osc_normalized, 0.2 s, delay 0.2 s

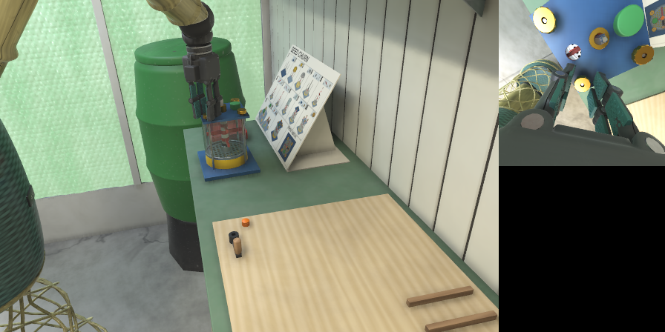R 649 91 192, 1 0 -100, 63 -77 0, 32. Base. Camera 445 -900 555, 26 84 -47, 94 -33 -6

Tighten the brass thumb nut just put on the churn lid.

[0.002, -0.003, 0.001, 0.000, -0.002, 0.656, 0.43, 0.000, 0.000, 0.000]
